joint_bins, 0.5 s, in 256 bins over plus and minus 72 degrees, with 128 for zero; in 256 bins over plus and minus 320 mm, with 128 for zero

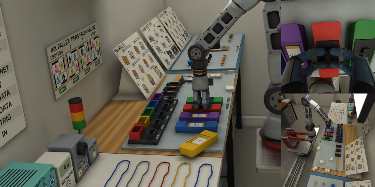R joints 10 0 137 0 43 81, 644 -56 836, 0 0 -100, -2 -100 0, 10, tips 18 -14 129, 18 12 129, -18 13 129, -18 -13 129. Torso joints 229. Base. Camera 406 1586 1506, 28 -90 -33, -96 -26 -11

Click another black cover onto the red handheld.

128 127 127 128 130 128 0 128 128 128 128 128 128 128 128 128 128 128 128 128 128 128 128
